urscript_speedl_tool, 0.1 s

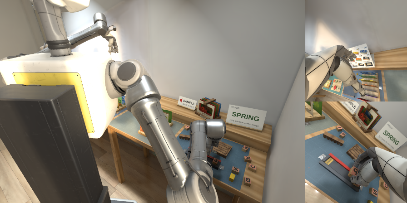R 286 626 619, -7 99 -9, 50 11 86, 26, tips 15 27 134, 26 70 135, 7 70 135, -11 46 60. L -294 178 1164, 0 100 0, -11 0 -99, 104, tips 9 10 133, 25 -112 135, 6 -113 135, -11 -113 131. Base. Camera 701, -2 45 89, 100 3 0

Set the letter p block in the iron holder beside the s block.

speedl(in_tool([-0.041, 0.001, 0.037, 0.06, -0.01, 0.26]), a=5) # right
rq_move(226) # right
set_thumb([0.000, 0.000, 0.000]) # right
set_index([0.000, 0.000, 0.000]) # right
set_middle([0.000, 0.000, 0.000]) # right
set_ring([0.000, 0.000, 0.000]) # right
speedl(in_tool([0.000, 0.000, 0.000, 0.00, 0.00, 0.00]), a=5) # left
rq_move(0) # left
set_thumb([0.000, 0.000, 0.000]) # left
set_index([0.000, 0.000, 0.000]) # left
set_middle([0.000, 0.000, 0.000]) # left
set_ring([0.000, 0.000, 0.000]) # left
set_base([0.000, 0.000, 0.00])
